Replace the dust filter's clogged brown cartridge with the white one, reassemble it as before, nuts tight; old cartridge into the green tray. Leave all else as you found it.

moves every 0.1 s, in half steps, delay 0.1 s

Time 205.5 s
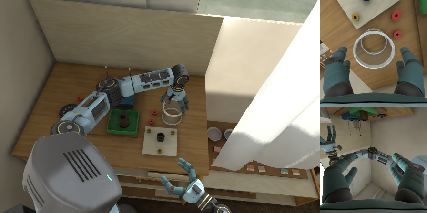C556 R527705317429500571429500429080t519452631i519548631m481548631r481452631e556689204 L535729411500600500417500556112t519566631i519434631m481434631r481565631e462675386

L498540498
L498522498
hold
hold
hold
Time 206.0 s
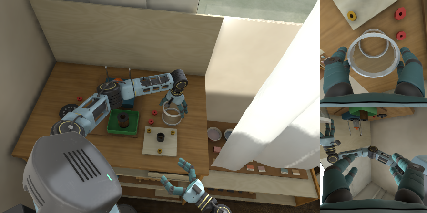C556 R527705317429500571429500429080t519452631i519548631m481548631r481452631e556689204 L534736412500600500417500556112t519566631i519434631m481434631r481565631e463678385

Lt500494500i500507500m500506500r500494500
Lt500487500i500513500m500512500r500488500
Lr500489500
Lt500495500i500499500m500503499r500501500
Lt500494502i500512503m500509503r500489503
Lt500485503i500527504m500523504r500475504
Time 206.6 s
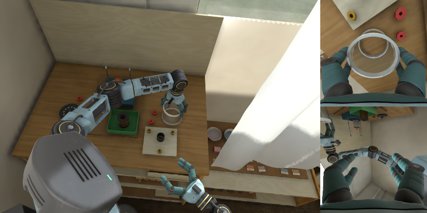C556 R527705318429500571429500429080t519452631i519548631m481548631r481452631e556689204 L534736412500600500417500556101t519557630i519440630m481441631r481559631e462678385

Lt500478503i500538502m500535503r500464502
L498496498
L498492498t499479502r500466501
L498486498i500535501
L498480498
L498482498
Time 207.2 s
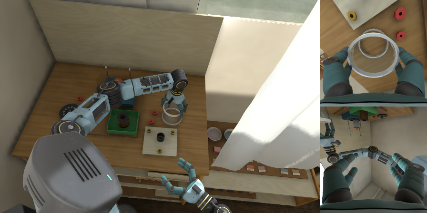C556 R527705318429500571429500429080t519452631i519548631m481548631r481452631e556689204 L535735412500600500417500556097t519556631i519442632m481443632r481557632e462678385

hold
hold
L498496498
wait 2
Lt500489501i500517502m500516502r500483502
Lt501500500i500499500m500499500r500501500
Lt500502500i500498500m500498500r500502500
Lt500504500i500496500m500496500r500504500
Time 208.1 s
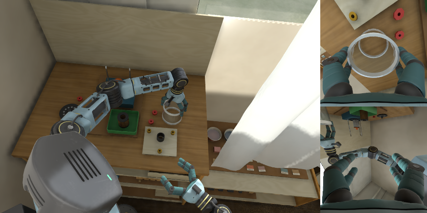C556 R527705318429500571429500429080t519452631i519548631m481548631r481452631e556689204 L535733412500600500417500556099t520557631i519441631m481442632r481558632e462677385

Lt499509500i500495500m500495500r500506500
Li500495500m500495500r500506500
hold
L498500498r500501500
Lm500499500
Lt500499500
hold
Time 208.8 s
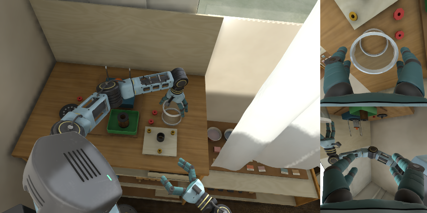C556 R527705318429500571429500429080t519452631i519548631m481548631r481452631e556689204 L535733412500600500417500556112t519567631i519434631m481434631r481566631e462677385

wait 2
L498494498
L498476498
L498458498
L498446498
L496446497
L498462498
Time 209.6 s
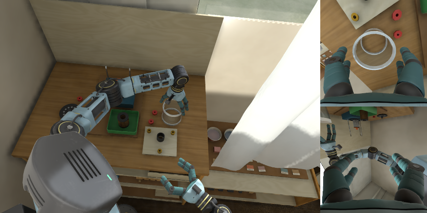C556 R527705318429500571429500429080t519452631i519548631m481548631r481452631e556689204 L535728412500600500417500556112t519566631i519434631m481434631r481565631e462675386

hold
L498492498
hold
hold
hold
L496516497
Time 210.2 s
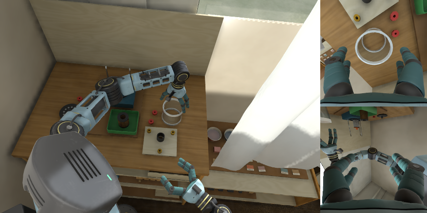C556 R527705318429500571429500429080t519452631i519548631m481548631r481452631e556689204 L534723412500600500417500556112t519566631i519434631m481434631r481565631e462674386

L496534497
L496552497
L498556498
L498552498
L498540498
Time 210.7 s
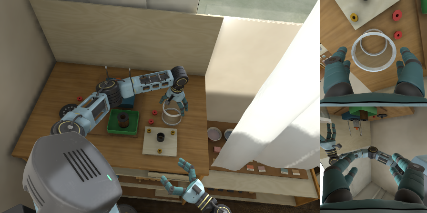C556 R527705318429500571429500429080t519452631i519548631m481548631r481452631e556689204 L534732412500600500417500556112t519566631i519434631m481434631r481565631e462677385

hold
L498508498
hold
hold
Lt500494500i500506500m500506500r500495500
Lt500487500i500512500m500512500r500489500
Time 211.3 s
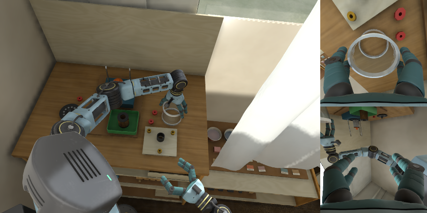C556 R527705317429500571429500429080t519452631i519548631m481548631r481452631e556689204 L534736412500600500417500556112t519566631i519434631m481434631r481565631e462678385

Li500512500r500489500
Lt500498500i500501500m500502500r500503500
L498498498t500494502i500511503m500510503r500491503
Lt500485503i500524504m500524504r500476504
Lt500478502i500535502m500534502r500464502
L498496498t499478502m500533502r500466502
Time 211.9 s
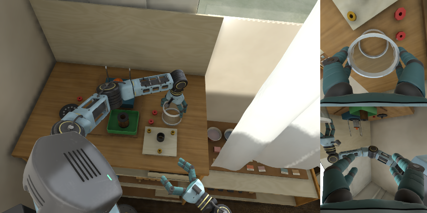C556 R527705317429500571429500429080t519452631i519548631m481548631r481452631e556689204 L534736412500600500417500556098t519556631i519442632m481442632r481558632e462678385

L498492498
L498486498r500468502
L498480498
L498482498
hold
L498494498
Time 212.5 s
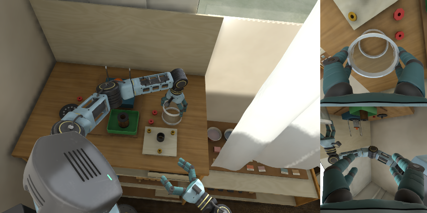C556 R527705318429500571429500429080t519452631i519548631m481548631r481452631e556689204 L534734412500600500417500556097t519556631i519443632m481442632r481557632e462678385

hold
hold
L496476499
L490452502e492476511
L472422510e477468519
L450404521
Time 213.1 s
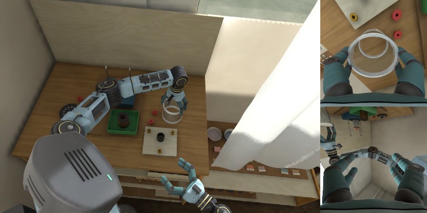C556 R527705318429500571429500429080t519452631i519548631m481548631r481452631e556689204 L534729412500600500417500556096t519555631i519443632m481442632r481557633e461676386

L429396530
L413392537
L407392540
L405392542
L405394542
